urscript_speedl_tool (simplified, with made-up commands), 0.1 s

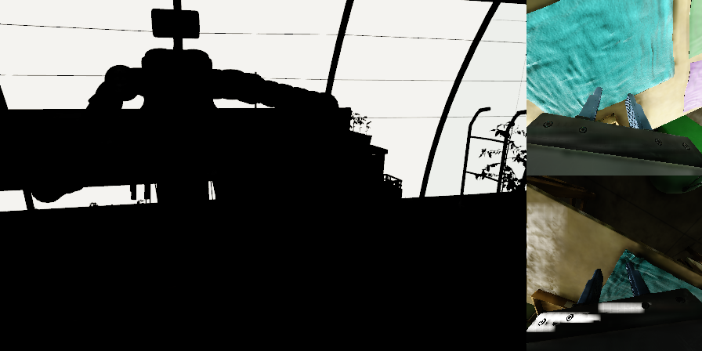R -438 376 1269, 0 97 -23, 63 18 76, 42. L -167 342 1151, 19 98 -11, 90 -22 -38, 43. Base. Camera 1282, 0 23 97, 100 -1 0

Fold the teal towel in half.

right: speedl(in_tool([-0.017, 0.004, 0.008, -0.15, 0.23, 0.56]), a=5)
right: rq_move(157)
left: speedl(in_tool([-0.163, -0.094, -0.004, 0.22, 0.11, -0.47]), a=5)
left: rq_move(156)
set_base([0.000, 0.000, 0.00])
